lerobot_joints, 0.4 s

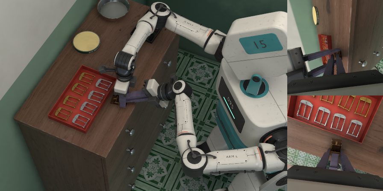R joints 102 49 -90 98 -82 97 81, 475 -249 866, 2 -1 -100, -53 -85 0, 40. L joints 85 -11 -90 96 -152 78 -9, 467 -243 882, 72 -45 -52, -45 28 -85, 8. Torso joints 212. Camera 744 803 2495, -18 -53 -83, -95 31 1
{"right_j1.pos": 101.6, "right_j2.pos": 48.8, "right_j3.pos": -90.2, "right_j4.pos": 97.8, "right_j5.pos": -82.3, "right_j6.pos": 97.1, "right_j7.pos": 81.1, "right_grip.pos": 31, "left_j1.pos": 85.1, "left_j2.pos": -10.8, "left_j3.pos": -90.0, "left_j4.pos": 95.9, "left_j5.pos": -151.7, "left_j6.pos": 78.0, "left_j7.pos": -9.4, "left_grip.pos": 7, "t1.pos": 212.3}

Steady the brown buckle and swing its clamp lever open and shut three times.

{"right_j1.pos": 101.3, "right_j2.pos": 48.7, "right_j3.pos": -90.2, "right_j4.pos": 97.3, "right_j5.pos": -81.4, "right_j6.pos": 97.3, "right_j7.pos": 80.7, "right_grip.pos": 1, "left_j1.pos": 85.9, "left_j2.pos": -10.1, "left_j3.pos": -89.8, "left_j4.pos": 98.5, "left_j5.pos": -152.0, "left_j6.pos": 79.3, "left_j7.pos": -8.0, "left_grip.pos": 10, "t1.pos": 210.0}
